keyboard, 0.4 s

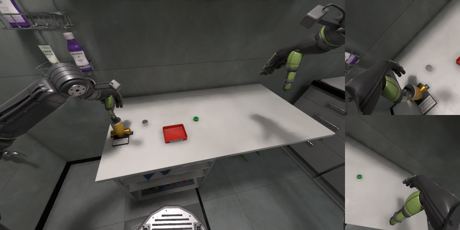R 355 186 377, 0 100 0, -2 0 100, 96, tips 15 -12 123, 21 106 124, 4 106 125, -13 107 122, -28 104 102. L -246 332 380, 0 100 1, -1 1 -100, 51, tips 15 -13 124, 24 -80 126, 6 -80 125, -10 -40 66, -21 -39 60. Camera 492, 0 69 72, 100 0 0

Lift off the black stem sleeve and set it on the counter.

L> a18 f23 s13 q1
